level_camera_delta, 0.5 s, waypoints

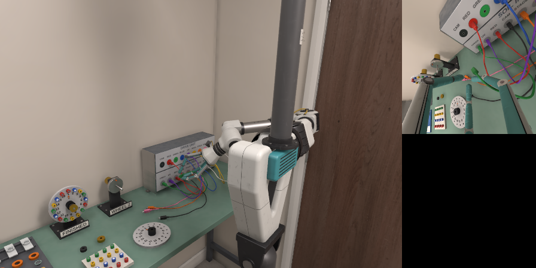R -70 551 1126, -73 67 15, 66 74 -13, 19, tips 0 -22 199, 11 7 200, -11 6 199. Base. Camera 716, 1 29 96, 100 -2 0

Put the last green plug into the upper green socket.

R520476500499502495499t500500499i500500500m500500500 B500500500
